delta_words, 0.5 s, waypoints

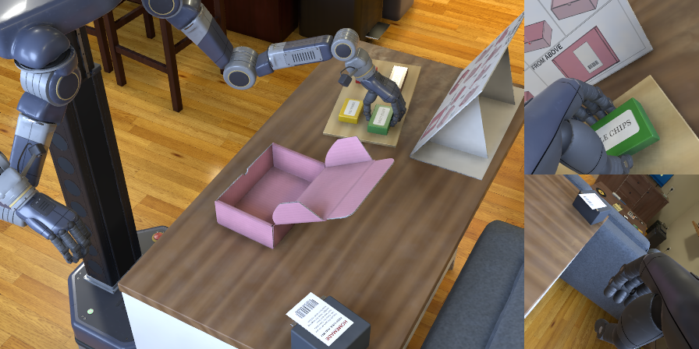R -425 1125 1023, 16 98 -7, 89 -17 -43, 29, tips 15 25 124, 21 69 125, 4 69 125, -13 70 122, -27 72 109. L 272 1293 1612, 0 100 0, -94 0 34, 49, tips 16 -13 124, 21 -77 125, 4 -78 125, -12 -78 122, -28 -90 109. Base. Camera 1320, -3 68 74, 100 4 0

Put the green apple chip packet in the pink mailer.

R near 1 tipaway 0 close 1t500500500i500500500m499499500l500500500 L left 28 up 63 near 23 cw 8 close 14t501482498i500510498m500505499r500502500l500500500 B499500500
